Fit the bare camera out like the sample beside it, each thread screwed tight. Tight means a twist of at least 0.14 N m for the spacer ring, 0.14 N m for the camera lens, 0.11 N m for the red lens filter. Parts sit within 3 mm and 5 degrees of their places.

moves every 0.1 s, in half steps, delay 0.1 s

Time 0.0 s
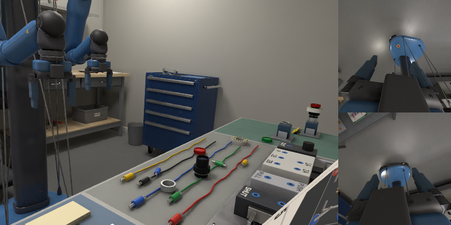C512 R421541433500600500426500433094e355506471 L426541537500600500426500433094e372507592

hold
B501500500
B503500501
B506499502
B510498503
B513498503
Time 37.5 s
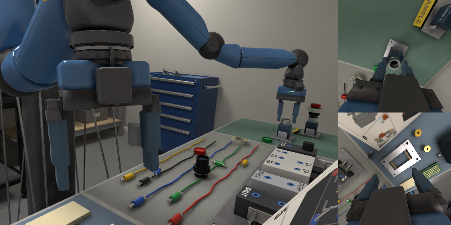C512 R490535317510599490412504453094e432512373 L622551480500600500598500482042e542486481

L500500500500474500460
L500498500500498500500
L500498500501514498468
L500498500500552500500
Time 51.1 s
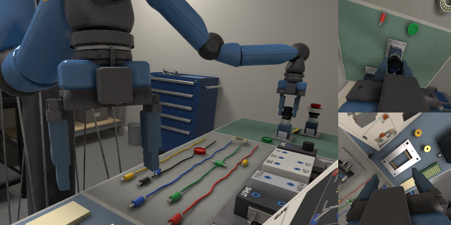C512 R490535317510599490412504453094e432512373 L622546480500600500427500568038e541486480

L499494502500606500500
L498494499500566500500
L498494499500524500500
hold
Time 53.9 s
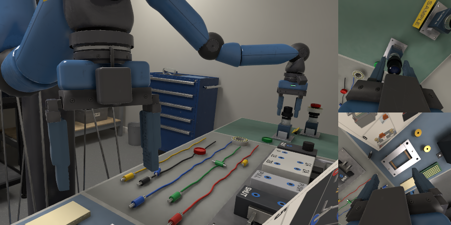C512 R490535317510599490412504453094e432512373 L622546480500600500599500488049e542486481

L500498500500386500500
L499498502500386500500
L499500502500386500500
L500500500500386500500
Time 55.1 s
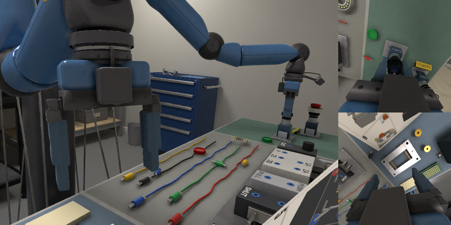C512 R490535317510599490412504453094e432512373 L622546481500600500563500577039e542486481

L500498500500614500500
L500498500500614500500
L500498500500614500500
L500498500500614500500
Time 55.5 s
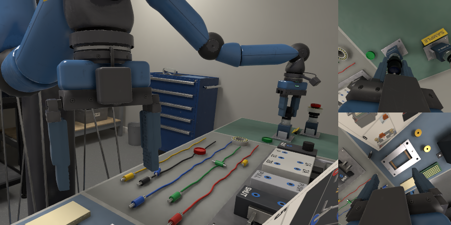C512 R490535317510599490412504453094e432512373 L622546481500600500600500502039e541486481

L500498500500614500500
L500498500500614500500
L498498499500614500500
L498498499500614500500
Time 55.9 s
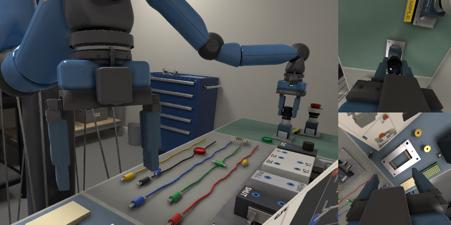C512 R490535317510599490412504453094e432512373 L622546481500600500566500425039e541486481

L498498499500614500500
L500498500500614500500
L500498500500614500500
L500498500500614500500
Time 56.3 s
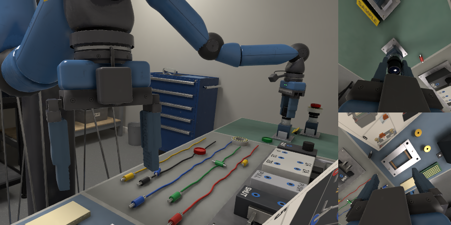C512 R490535317510599490412504453094e432512373 L622546480500600500485500401039e541486481

L500498500500614500500
L500498500500614500500
L500498500500614500500
L500498500501614498500
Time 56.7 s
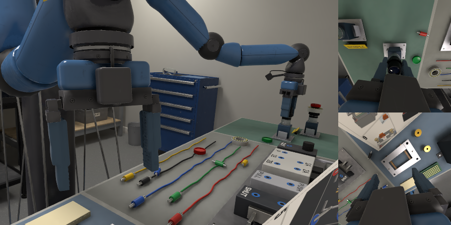C512 R490535317510599490412504453094e432512373 L622546480500600500415500448039e542486481

L500498500501614498500
L500498500500614500500
L500498500500614500500
L500498500500614500500
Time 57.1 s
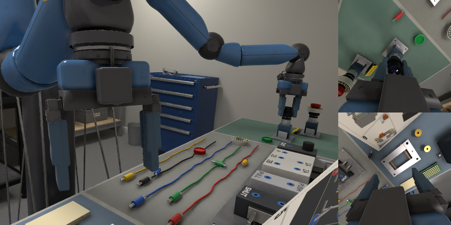C512 R490535317510599490412504453094e432512373 L622546480500600500405500532039e542486481

L500498500501614498500
L500498500500614500500
L500498500500606500500
L500498500500566500500
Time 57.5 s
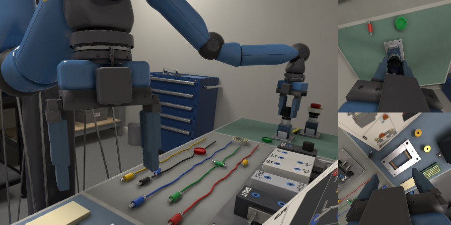C512 R490535317510599490412504453094e432512373 L622546480500600500461500592039e542486481

L500498500500524500500
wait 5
L500496500
hold
hold
L500496500500498500510
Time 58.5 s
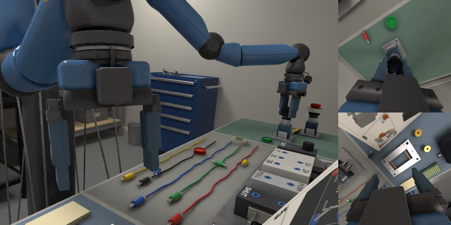C512 R490535317510599490412504453094e432512373 L622546480500600500471500596039e542486481

L500496500500490500500
L500496500501450498500
L500496500501408498500
L498500499500390500500
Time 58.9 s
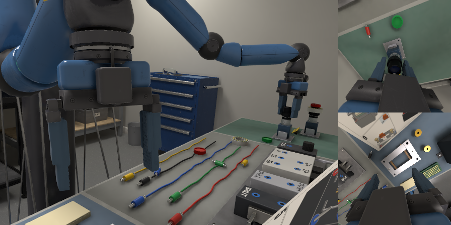C512 R490535317510599490412504453094e432512373 L622545480500600500438500578049e542486480

L497502500499386502500
L499500502500386500500
L500500500500386500500
L498500499500386500500
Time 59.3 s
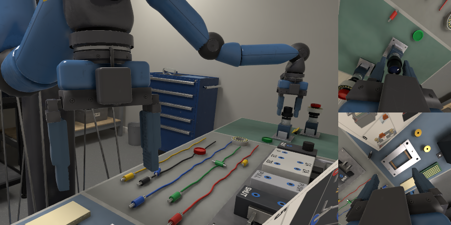C512 R490536317510599490412504453094e432512373 L622546480500600500400500503049e542486481

L498498499500386500500
L500500500500386500500
L500500500500386500500
L499498502500386500500
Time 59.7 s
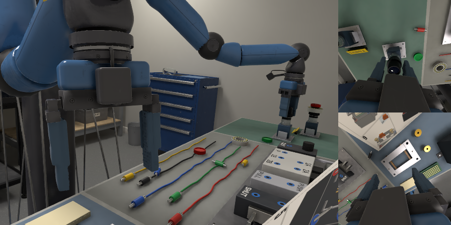C512 R490536317510599490412504453094e432512373 L622546480500600500433500425049e542486480

L499500502500386500500
L500500500500386500500
L500498500500386500500
L500498500500386500500
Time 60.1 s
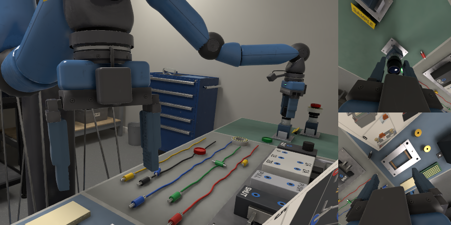C512 R490535317510599490412504453094e432512373 L622545480500600500514500401049e542486480

L500500500500386500500
L500500500500386500500
L500500500500386500500
L500498500501386498500
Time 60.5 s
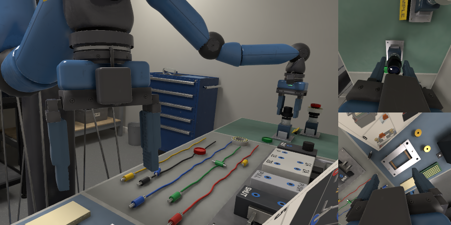C512 R490535317510599490412504453094e432512373 L622546480500600500585500447049e542486481

L497498500501386498500
L497500500498386499500
L500500500498386499500
L500500500500386500500
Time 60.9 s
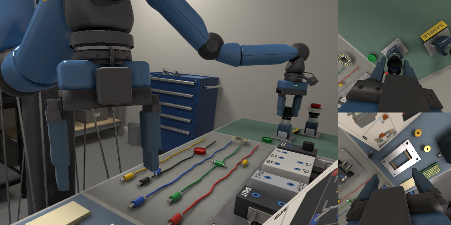C512 R490535317510599490412504453094e432512373 L622545480500600500595500531049e541486481

L500500500500386500500
L500498500500386500500
L500498500500394500460
L500500500500434500460
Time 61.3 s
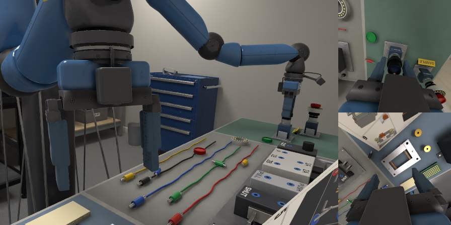C512 R490535317510599490412504453094e432512373 L622545480500600500540500592049e542486481

L500500500500476500460
L500498500500498500461
L498498499500512500500
L498498499500552500500
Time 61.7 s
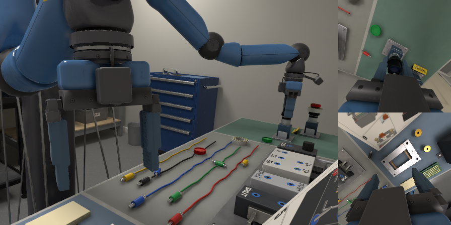C512 R490535317510599490412504453094e432512373 L622546480500600500533500594038e542486481

L500498500500594500500
L500498500500612500500
L500498500500612500500
L500498500500612500500
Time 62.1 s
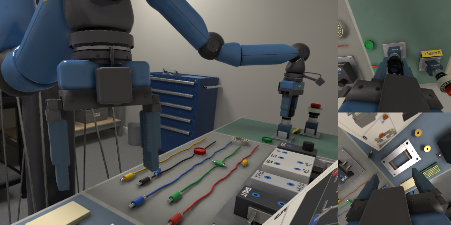C512 R490535317510599490412504453094e432512373 L622546480500600500590500544038e542486481

L500498500500614500500
L500498500500616500500
L500498500500614500500
L500498500500614500500
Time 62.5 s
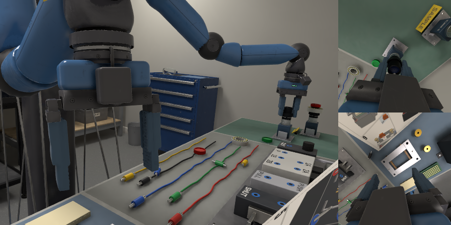C512 R490535317510599490412504453094e432512373 L622546480500600500592500460038e542486480

L500498500500614500500
L500498500500614500500
L500498500500614500500
L500498500500614500500
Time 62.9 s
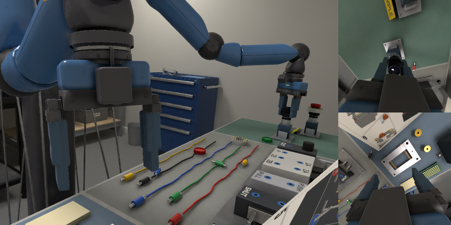C512 R490535317510599490412504453094e432512373 L622546480500600500528500404038e542486481

L500498500500614500500
L500498500500614500500
L500498500500614500500
L500498500500614500500
